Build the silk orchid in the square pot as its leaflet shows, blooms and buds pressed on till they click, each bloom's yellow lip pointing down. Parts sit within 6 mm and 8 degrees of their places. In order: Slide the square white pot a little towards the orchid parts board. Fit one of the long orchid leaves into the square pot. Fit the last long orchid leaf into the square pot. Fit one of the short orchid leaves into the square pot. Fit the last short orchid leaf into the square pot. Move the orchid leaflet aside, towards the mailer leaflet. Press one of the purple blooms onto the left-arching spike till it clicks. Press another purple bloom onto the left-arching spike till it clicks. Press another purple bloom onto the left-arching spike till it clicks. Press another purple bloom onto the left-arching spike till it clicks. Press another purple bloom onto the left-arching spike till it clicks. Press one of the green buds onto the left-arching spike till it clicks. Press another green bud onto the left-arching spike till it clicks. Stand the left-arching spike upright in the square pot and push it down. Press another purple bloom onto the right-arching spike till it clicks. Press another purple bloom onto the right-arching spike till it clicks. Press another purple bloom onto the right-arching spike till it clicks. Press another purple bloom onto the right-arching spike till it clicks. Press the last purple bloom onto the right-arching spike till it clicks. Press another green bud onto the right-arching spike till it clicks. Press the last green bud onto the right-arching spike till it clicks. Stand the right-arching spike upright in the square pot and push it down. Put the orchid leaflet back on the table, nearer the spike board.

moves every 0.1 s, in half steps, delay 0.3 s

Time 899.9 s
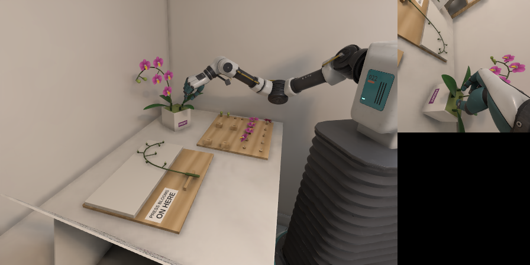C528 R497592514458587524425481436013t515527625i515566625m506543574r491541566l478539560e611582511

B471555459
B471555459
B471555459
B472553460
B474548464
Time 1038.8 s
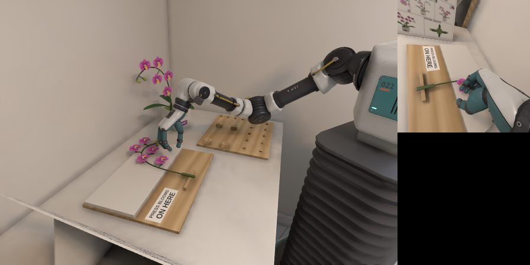C528 R482611427515598488416506446020t515529624i521565625m504565625r488565622l473568609e567589468

R520506461493458499500
R522508462493458499500
R522510462493460499500
R520512463494462497500
R517514466494468497500
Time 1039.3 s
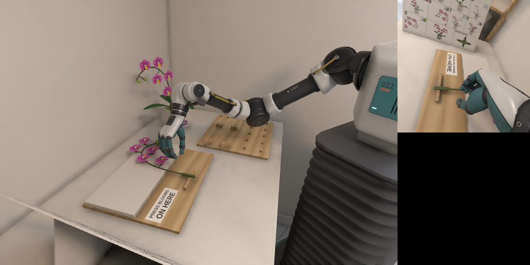C528 R487613418521597489440504420020t515529624i521565625m504565625r488565622l473568609e563589461

R514516472496474499500
R512518480497480500500
R509516489497488500500
hold
R503500500500500500500
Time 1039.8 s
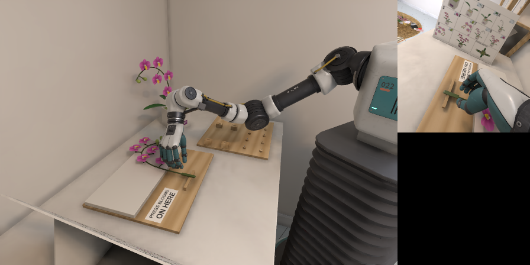C528 R491618410526596491465500406020t515529624i521565625m504565625r488565622l473568609e561588452

R503496500
hold
hold
R501504499499500504500
R501512499497500508500
R501520499497502511500
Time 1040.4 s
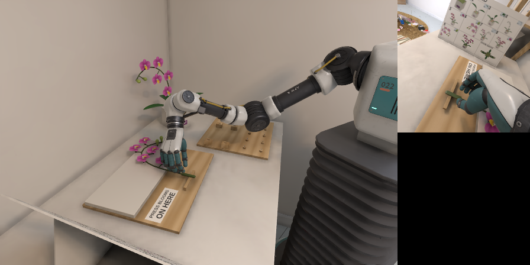C528 R491620409526596491468500405020t515529624i521565625m504565625r488565622l473568609e561589451

R501524499497502511500
R501524499496502510500
R503522500
R503516500499500504500
R501510499
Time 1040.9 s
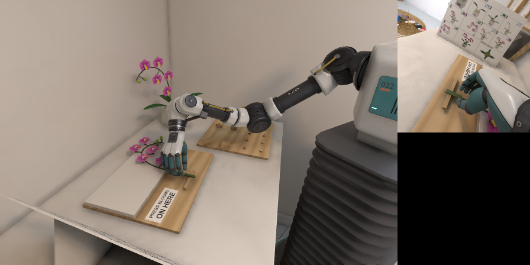C528 R491625409519597489468495405020t515529624i521565625m504565625r488565622l473568609e564592454

R501504499
hold
hold
Rt500505500i500495500m500495500r500494500l500495500
hold
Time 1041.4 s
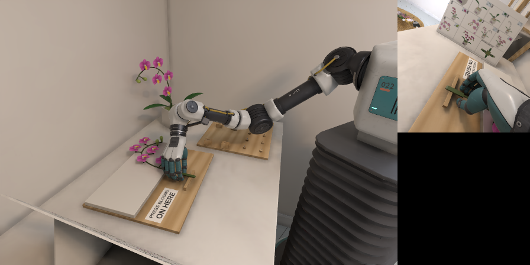C528 R490628409517598487468493406020t515529624i521565625m504565625r488565622l473568609e565593454

Rt500505500i500495500m500495500r500494500l500495500
Rt500504500i500495500m500495500r500494499l500495500
Rt500504500i500495500m500495500r500494500l500495500
Rt500504500i500494500m500495500r500494500l500495500
Rt500501500m500495500r500496500l500495500
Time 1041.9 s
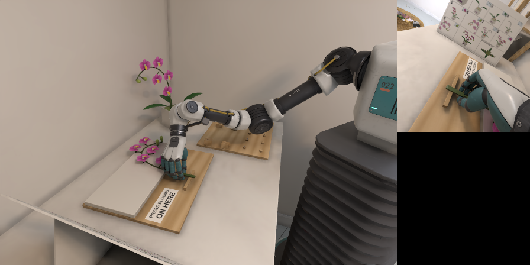C528 R490628409517598487468493406009t515535624i521559626m504559625r488557622l472561609e565593454

Ri500498499m500497500r500496500l500494500
Rt500507498i500496498m500500499l500495500
Rt501513495i500494497
Rt502516494i500492497m500499498
Ri499492497m500498499l501498499
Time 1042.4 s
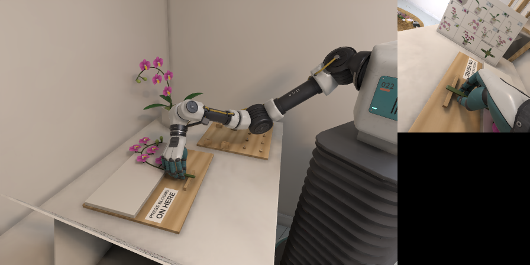C528 R490628409517598487468493406002t515537624i521555625m504553625r488550622l472553609e565593454

Rt501510497i499491497r500499499
hold
Rt500509497
Ri499490497
Rt500505498i500495498
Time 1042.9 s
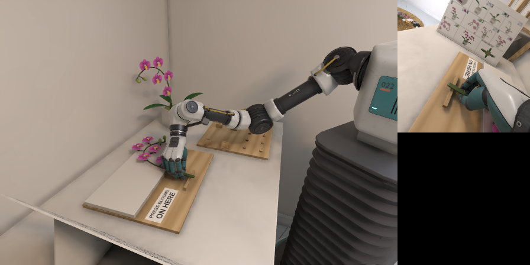C528 R490628409517598487468493406000t516541623i521555626m504552624r488549621l472551609e565593454

Rt501500500i500500499l500501500
Rt500498500i500502500m500502500r500502500l500502500
Rt500496500i500504500m500505500r500505500l499504500
Rt500491500i500509500m500511501r500512500l500513500
Rt499491501r500510500l500510500
Ri500505500m500507501r500510500l500509500
Rr500507501l500505500
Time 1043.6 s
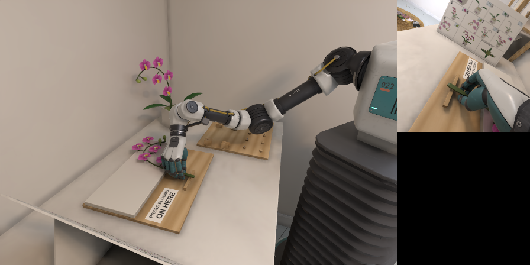C528 R490628409517598487468493406004t516537623i521558625m504555623r488552621l472554609e565593454

Rm500502501
Rl501502500
hold
hold
R503484500
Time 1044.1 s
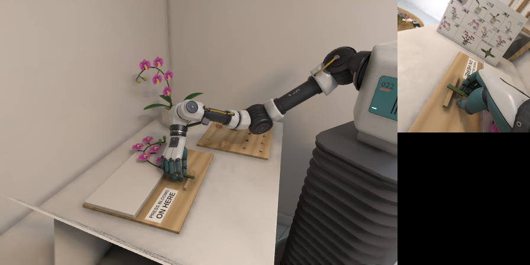C528 R490628409517598487468493406021t515529624i521565625m504564625r488565622l473567609e565593454

R503472500
R503464500
R504468499
R503472497
R503478497
hold
